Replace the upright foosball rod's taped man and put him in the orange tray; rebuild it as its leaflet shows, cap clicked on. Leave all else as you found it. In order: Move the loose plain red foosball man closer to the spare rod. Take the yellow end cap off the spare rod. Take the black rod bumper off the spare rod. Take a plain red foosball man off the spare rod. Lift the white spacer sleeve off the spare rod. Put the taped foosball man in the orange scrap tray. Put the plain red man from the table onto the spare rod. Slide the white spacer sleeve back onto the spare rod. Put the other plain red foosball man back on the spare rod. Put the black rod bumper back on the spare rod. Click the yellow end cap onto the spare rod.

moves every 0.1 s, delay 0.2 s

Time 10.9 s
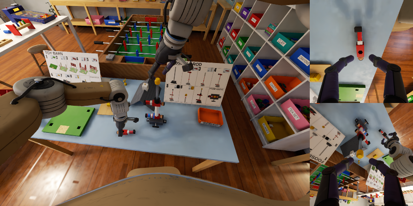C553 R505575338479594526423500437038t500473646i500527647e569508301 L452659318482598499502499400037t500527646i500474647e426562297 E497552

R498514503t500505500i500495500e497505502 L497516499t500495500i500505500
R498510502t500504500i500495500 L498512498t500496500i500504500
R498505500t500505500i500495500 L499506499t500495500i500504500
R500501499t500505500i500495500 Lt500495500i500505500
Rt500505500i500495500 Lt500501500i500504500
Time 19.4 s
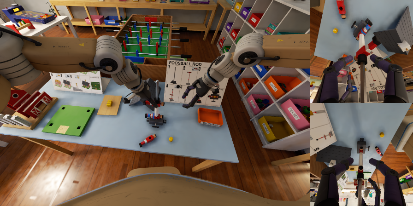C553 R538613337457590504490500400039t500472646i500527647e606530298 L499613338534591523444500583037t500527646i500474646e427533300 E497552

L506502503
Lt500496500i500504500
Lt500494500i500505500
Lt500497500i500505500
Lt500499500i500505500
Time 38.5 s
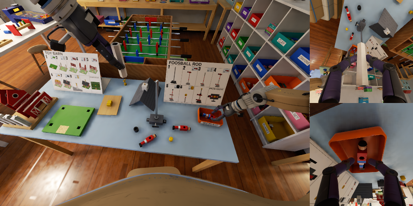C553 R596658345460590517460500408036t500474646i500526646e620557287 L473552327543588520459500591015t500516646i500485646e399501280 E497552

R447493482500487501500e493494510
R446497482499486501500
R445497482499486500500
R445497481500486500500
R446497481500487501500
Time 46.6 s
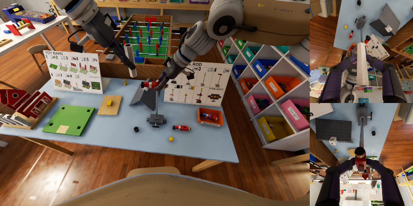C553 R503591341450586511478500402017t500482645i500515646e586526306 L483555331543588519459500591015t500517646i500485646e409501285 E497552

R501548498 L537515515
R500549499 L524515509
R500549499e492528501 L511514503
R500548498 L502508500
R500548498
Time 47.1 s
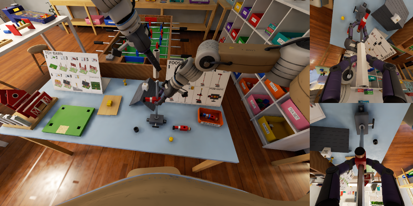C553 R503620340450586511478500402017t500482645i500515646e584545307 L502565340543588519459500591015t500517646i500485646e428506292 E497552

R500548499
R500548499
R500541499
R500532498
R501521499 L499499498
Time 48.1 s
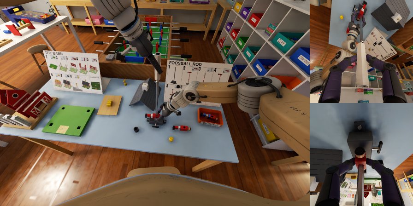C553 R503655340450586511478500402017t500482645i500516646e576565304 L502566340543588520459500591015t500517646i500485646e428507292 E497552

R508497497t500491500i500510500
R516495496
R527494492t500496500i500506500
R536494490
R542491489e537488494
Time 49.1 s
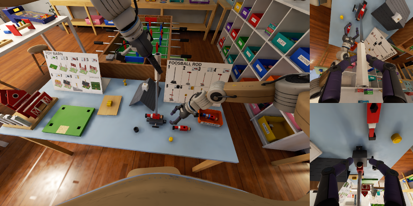C553 R528650334451586511479500402038t500472646i500527646e600558299 L502567340543588519459500591015t500517646i500485646e428507292 E497552

R544498483499496497500
R536515485498496497500
R524521489498497497500
R511518494499498498500
R503511497
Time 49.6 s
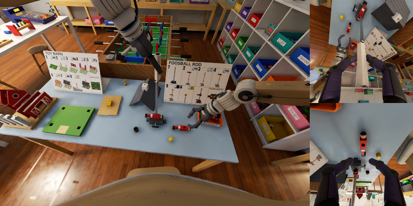C553 R552647326455589507486500401038t500472646i500527646e617552291 L502567340543588519459500591015t500517646i500485646e428507293 E497552

hold
hold
hold
hold
hold
R498497500 L497499498
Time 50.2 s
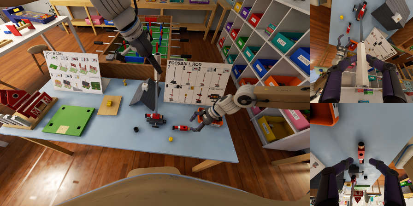C553 R555652325456590505487499401038t500472646i500527646e617554290 L502567340543588519459500591015t500517646i500485646e428507293 E497552

hold
hold
hold
R497505499 L499502499
R494512500500499500500 L499506499501500501500
R490520500 L499510499
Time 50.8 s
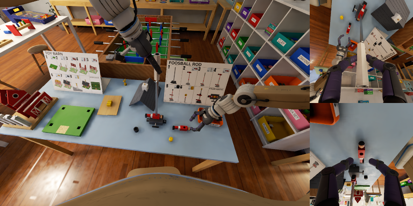C553 R555652325456590505487499401038t500472646i500527646e616554290 L502567340543588519459500591015t500517646i500485646e428507292 E497552

R487524500501499500500t500499500 L499512498501500500500
R487523500t500505499i500492498 L499515498
R490518500t500504501i500496501 L498520498
R492514500i500497501 L499531498
R494510499t500503501i500498501 L499542498
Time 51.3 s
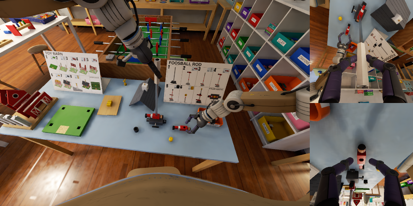C553 R549664326456590505489500401033t500474645i500524645e609563293 L502574340542588520459499591015t500517646i500485646e426512295 E497552

R496505499t500505500i500496500 L499548499
Rt500506500i500495500 L499550498e501529508
Rt500506500i500495500 L499550498e501527506
Rt500505500i500495500e496497504 L499550498e502531505
Rt500505498i500493498 L499549498
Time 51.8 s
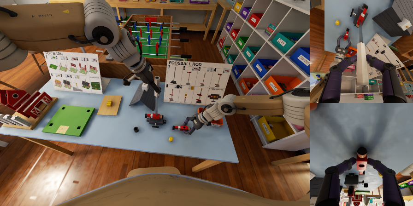C553 R547668326456590505489500401022t500481646i500519647e607565293 L502598340542588520459499591015t500517646i500485646e426526299 E497552

R499497499t500513494i500481492 L498551498
R499491499t500520490i500470485 L499550498
R499482499t500521490i500469484 L499551499
R496469500t500521490i500468484 L499543499
R493459500 L499536498
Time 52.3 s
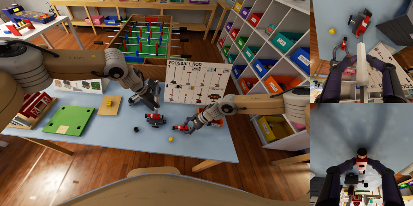C553 R547667326456590505489500401018t500483646i500518646e607563294 L502623340542588520459499591015t500517646i500485646e427540300 E497552

R488452500i500469484 L498523498
R483450501 L498512498t500484493i500524488
R480448502 L499506499t500494498i500509497
R480450501 Lt500501500i500499500
R480450501 Lt500503500i500497500
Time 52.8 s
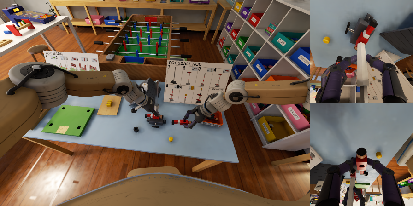C553 R543646326456590506488501401018t500484645i500518646e611552295 L502639340542588520459499591015t500517646i500485646e430552299 E497552

R480449502e489470509 L498498498t500505500i500495500e502501501
R479448502 L493497496t500509500i500490500e496496501
R479448502 L485495493
R479449501 L475494488500499500500t500504500i500494501
R479449501 L467497484500498500500t500504499i500495500
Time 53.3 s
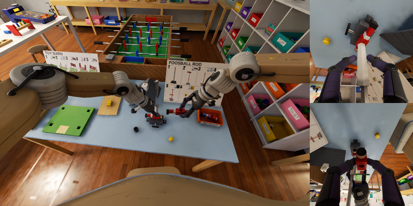C553 R533620328456590506488501401018t500483645i500518646e608537298 L501640339542588520459498591027t500523646i500480646e429552299 E497552

R479450501 L463504480499496500500t500503500i500496500
R480449502 L461511476498493501500
R480450502 L461516475498491502500
R479449502 L461519475498489502500
R476451506 L462520475498489501500
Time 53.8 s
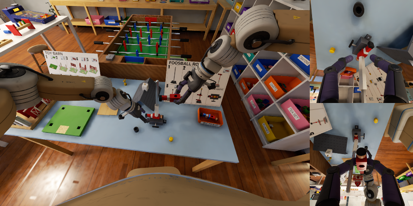C553 R523594329456590505488500401018t500483645i500517646e601522299 L485641331540589522453499588043t500530646i500471646e412551297 E497552

R473457511 L465518477498490501500e475510487
R469473519 L474513483499493501500e484505491
R469488526 L483508489499495501500
R478502521 L492504494
R490510510501500500500
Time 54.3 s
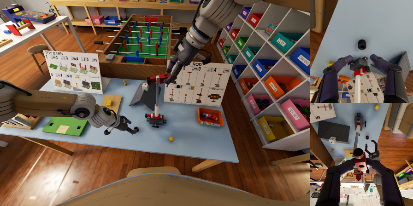C553 R510572335456590505489500401016t500484645i500516646e586510300 L467651320534590526438500579044t500530646i500470646e398556291 E497552

R498509502
hold
hold
hold
hold
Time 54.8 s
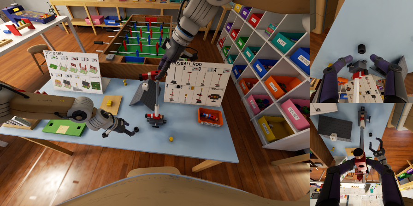C553 R503574341457590505489500401015t500484645i500516646e577511302 L464652318533591526437500578044t500530646i500470646e396557290 E497552

hold
L501498500
L502498500
hold
hold
hold
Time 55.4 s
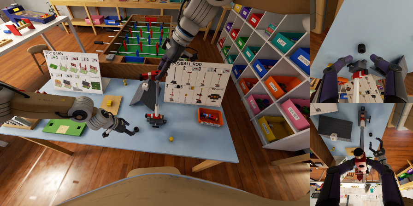C553 R503574341457590505489500401016t500484645i500516646e577511302 L465652319533591526437500578044t500530646i500470646e397557290 E497552

R501500499500503501500 L502505501
R501501498500507502500 L504512503
R501503498500511503500 L507519505
R502504498500514503500 L509524506t500499500i500501500
R501506498500512503500e508506501 L509524506t500495499i500506499
R501507498500508502500 L507520505t500495500i500505500
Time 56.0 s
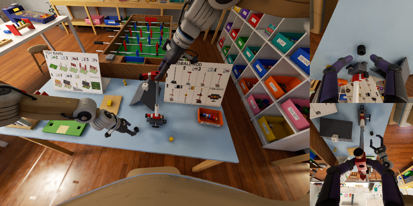C553 R503576341455589510477499403016t500484645i500516646e582514303 L467659321533591526437501578044t500530646i500470646e401563290 E497552

R501510498 L505515503t500495500
R501514498 L504510502t500496500i500504500
R501524499 L503505501t500495500i500504500
R500534499 Lt500495500i500504500
R500543499 Lt500495500i500504500
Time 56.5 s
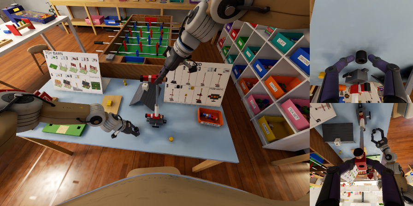C553 R504581341454588515467499405016t500484645i500516646e584516303 L470668323533591526437500578032t500524646i500475646e406568290 E497552

R500548498 Lt500499500i500502500
R500550498 Lt500492497i500514496
R501550498 L499497499t500484493i500525490
R501544499 L500490499t500479490i500531485
R501536499e495521503 L500480499
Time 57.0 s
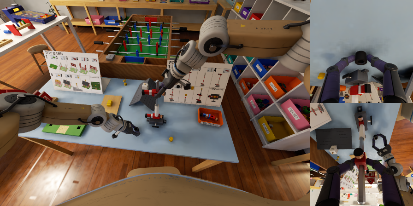C553 R504604341454588514468498405016t500484645i500516646e584530307 L470668323533591526437500578026t500520646i500478647e406568290 E497552

R500524498 L502467500t500479491i500531485
R500513498t500515494i500477490 L505455502e496472508
R500505498t500505498i500492497 L508448503500501500500e500465510
R501502499t500499500i500501500 L511444505
R501499499t500497500i500503500 L513444505500502500500
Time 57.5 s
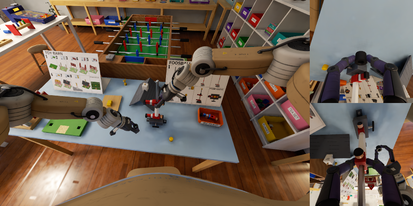C553 R504621340454588514468499405016t500484645i500517646e583541308 L471653324533590527437500578023t500519645i500480646e403556293 E497552

R502498498t500495500i500505500 L513443505
R508497496t500491500i500509500 L513443505499502501500
R517496493t500491500 L513444505
R529495489t500495500i500505500 L514443505e511461502
R536495485 L514443505500502500500e512462500
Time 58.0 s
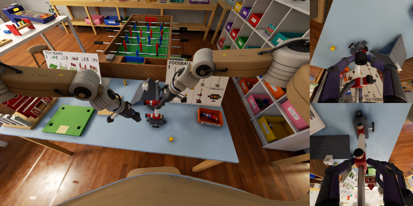C553 R506621340454588515467499405031t500476646i500524646e586540307 L477624327534590526439500579023t500519645i500480646e406538296 E497552

R536499476499502499500i500500501 L514443505e512464498
R532506468499503497500 L512444505e512466496
R524516460499505496500 L512444505500501500500e513467495
R516524456498506495500 L512445506500502500500e515469494
R510534460497507495500 L515447507e520470494
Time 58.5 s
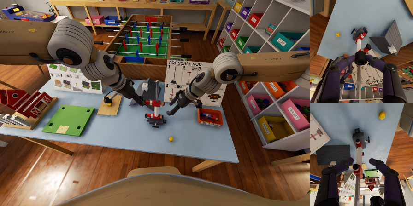C553 R521622330456588516465499406038t500473646i500527647e601540302 L483598330534590526440500580023t500519645i500480646e409522295 E497552

R508542465497507495500 L520450510499502500500
R507545470498507495500 L531465515
R507544472498506495500 L538482519500501500500
R506533479499505496500 L529500514501501500500
R504521486 L515509507
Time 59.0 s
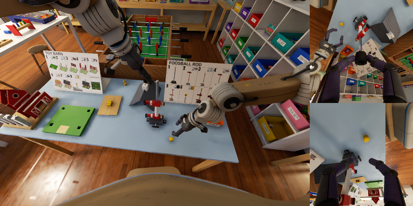C553 R529644310467593517453499412038t500473646i500527647e601555300 L496572337535591523443501582023t500519645i500480646e428507293 E497552

R500510492500502499500 L504509502
hold
R499498499500500499500
R500498499
hold
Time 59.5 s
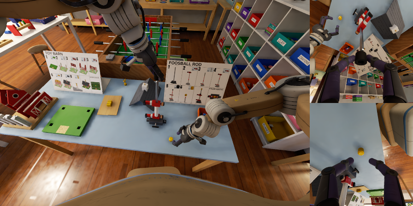C553 R530652305470594517449500414038t500473646i500527647e599560299 L502575340535591524444500583023t500519645i500480646e432509294 E497552

hold
hold
L498499498
L497499498
hold
hold
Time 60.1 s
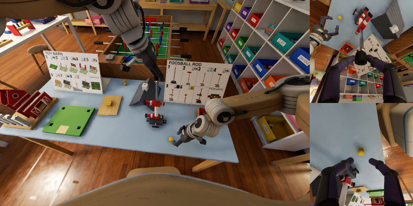C553 R530652305471594517449500414038t500473646i500527647e599560300 L502575340535591524444500583023t500519645i500480646e431509294 E497552

hold
R498505500e497501502 L499501499
R495512502 L499503500499500499500
R493520504 L498507500
R491525505t500499500i500499499 L498509500499500499500
R492525505t500503499i500493498 L499511499
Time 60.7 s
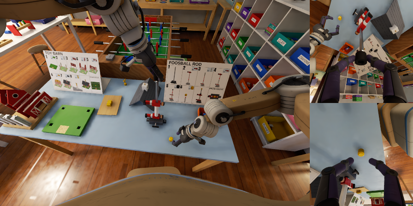C553 R529655306471594517449500414038t500473646i500527647e597562300 L502576340536591523444501583023t500519645i500480646e431510294 E497552

R493520503t500504501i500495500 L499512498
R494515502 L499518498
R495511501t500503501i500497501 L499526498
Rt500505500i500495500 L499536498
R499501500t500506500i500495500 L499542499
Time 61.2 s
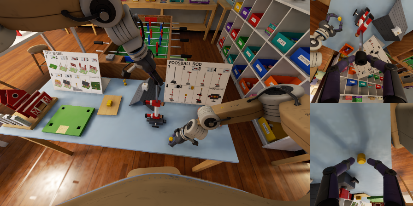C553 R526666308471594517449500414030t500476646i500522646e592569299 L502583341536590523444502583023t500519645i500480646e430514296 E497552

Rt500506500i500495500 L499544499
Rt500505500i500498500 L498545498e503527506
Rt500507497i500488496 L499538498e502522504
R499497499t500515493i500477489 L499528498
R499490498t500521490i500467483 L499518498
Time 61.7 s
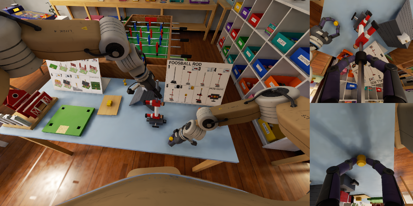C553 R525668308471594517449500414020t500482647i500518647e592570299 L502605341536591522444502583023t500519645i500480646e430527299 E497552

R499480499i500469484 L499510498t500485495i500524490
R498467502500501500500i500469484 L499504499t500495498i500509497
R496455504500502500500t500521490e501471511 L499502499t500501500i500499500
R494448507500504500500e496465513 L499499499t500503500i500497500
R491445510500505500500e492461513 L498497498t500504500i500495500
